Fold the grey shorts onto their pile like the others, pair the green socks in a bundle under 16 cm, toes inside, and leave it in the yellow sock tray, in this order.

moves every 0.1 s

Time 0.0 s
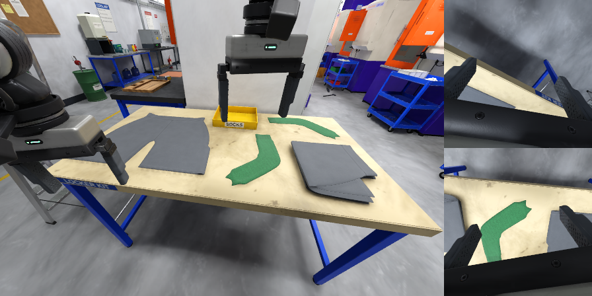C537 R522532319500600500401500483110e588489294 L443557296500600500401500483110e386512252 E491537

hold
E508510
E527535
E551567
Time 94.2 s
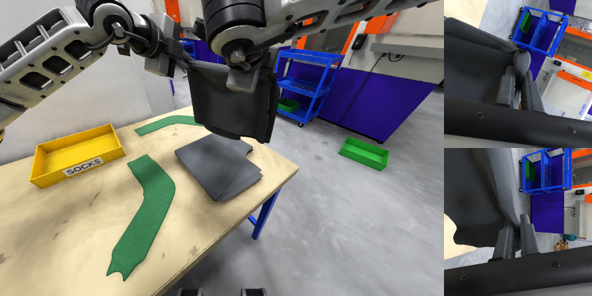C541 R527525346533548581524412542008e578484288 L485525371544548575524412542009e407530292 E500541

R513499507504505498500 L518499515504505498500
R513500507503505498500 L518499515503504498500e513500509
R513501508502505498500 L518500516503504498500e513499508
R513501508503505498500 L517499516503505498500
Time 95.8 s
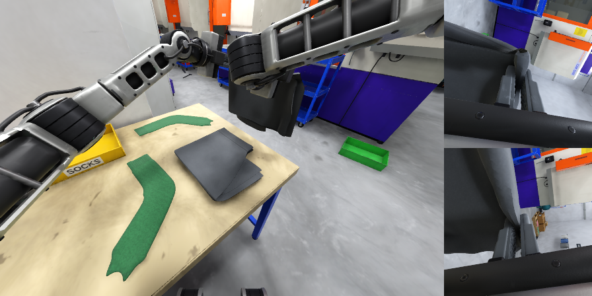C541 R550529362560528575520404520008e577489291 L516529398570529566521404521009e440535305 E500541

R511504509502504498500 L516504513503504498500
R510503508502504498500 L513504511503503498500
R507503506 L510502508502502498500
R505502505501502499500 L507501506
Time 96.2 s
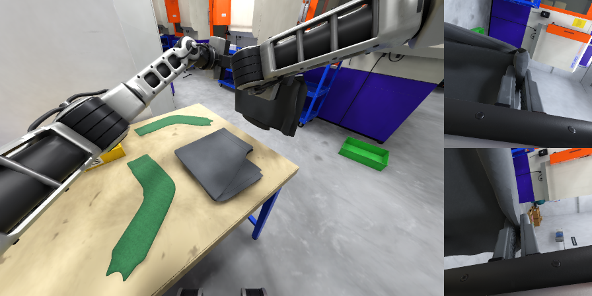C541 R554531366565525572519403516008e577491293 L522531403573525563519403517009e450535306 E500541

L504500503501501500500
R500500500501500500500
hold
hold
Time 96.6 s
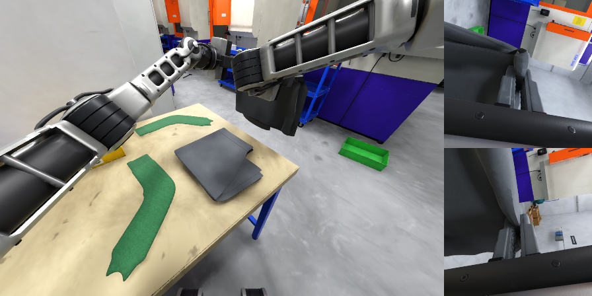C541 R554531366565524572519403515008e577491293 L523531404574525563519403516009e453535306 E500541

hold
hold
hold
R500499499
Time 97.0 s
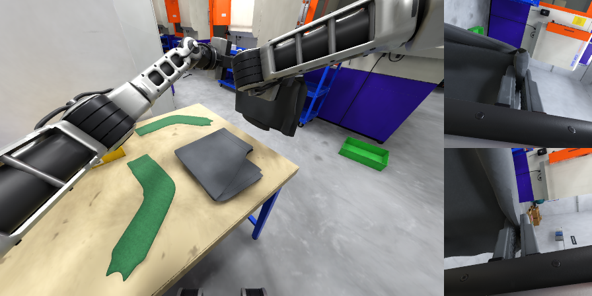C541 R554531366565524572519403515008e577491293 L523531404574525563519403516009e453535306 E500541

hold
hold
hold
hold
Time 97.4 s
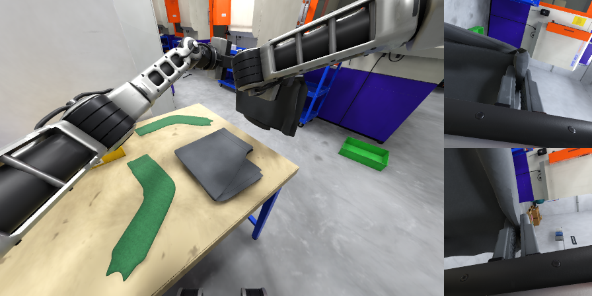C541 R554531366565524572519403515008e577491293 L523531404574525563519403516009e453535306 E500541

hold
hold
hold
hold
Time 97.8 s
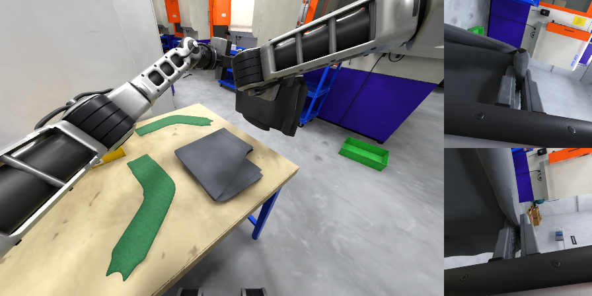C541 R554531366565524572519403515008e577491293 L523531404574525563519403516009e453535306 E500541

R500499500
hold
hold
hold
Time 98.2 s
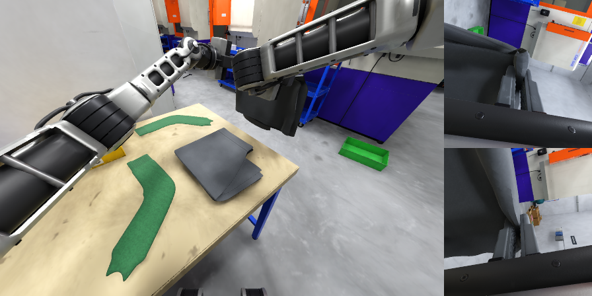C541 R554531366565524572519403515008e577491293 L523531404574525563519403516009e453535306 E500541

hold
R500503500 L500502499
R500506499 L500506499
R500510499 L499510500
